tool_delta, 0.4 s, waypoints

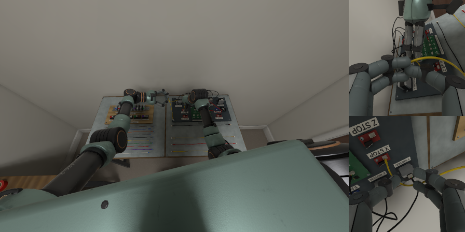R 61 672 501, -29 86 41, -91 -39 16, 19, tips 0 -19 145, 12 17 147, -12 17 147. L -39 596 488, 92 32 23, 2 53 -85, 0, tips 0 5 129, 12 -3 130, -12 -3 130. Base. Camera 812, 0 86 51, 100 0 0

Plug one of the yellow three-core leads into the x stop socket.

R498498502491515476501t500500500i500500500m500501500 L493492503502493470501t500486489i500512492m500511492 B500500500
